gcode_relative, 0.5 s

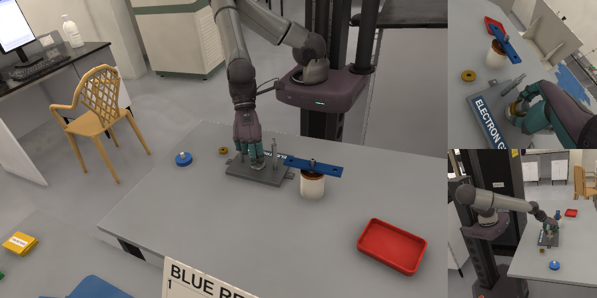R 500 41 52, 0 0 -100, 80 60 0, 30, tips 23 22 124, 25 69 126, 6 65 125, -10 41 58, -21 40 53. Base. Camera 1027 426 578, -58 -56 -60, -60 79 -15

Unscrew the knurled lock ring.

G91 G1 X0.8 Y-0.1 Z0.8 A-0.3 B-0.1 C4.4 S16.0
M100 (thumb) -3.6 -0.9 0.0
M100 (middle) 0.4 1.0 0.8
M100 (ring) -0.9 0.7 -1.4
M100 (little) -0.5 0.8 -1.0
